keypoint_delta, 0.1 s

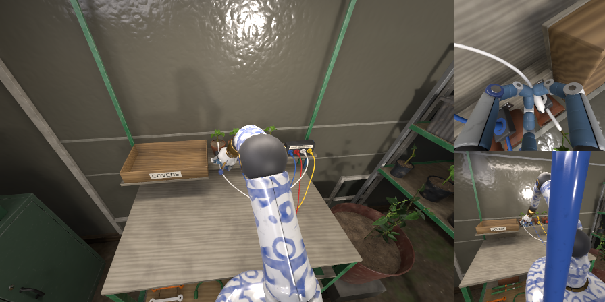R -30 598 657, -35 83 44, -55 -56 62, 0, tips 0 -1 133, 10 9 132, -8 4 132. Base. Camera 795, 0 62 79, 100 0 0

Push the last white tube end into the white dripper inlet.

R500500500t500512490i486488488m513493489 B500500500
